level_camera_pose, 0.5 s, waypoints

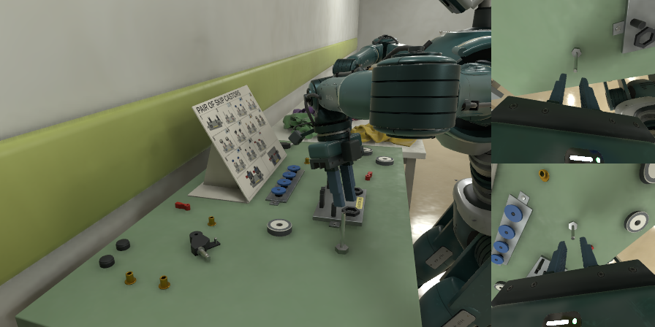R 296 319 1117, 0 100 0, 87 0 50, 26. L 184 315 657, 16 97 -20, 77 0 64, 26. Base. Camera 1290, -1 34 94, 100 4 0
R574580529500600500587500550026 L546579414516597480577500564026 B500500500

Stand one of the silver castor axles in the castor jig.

L546592415
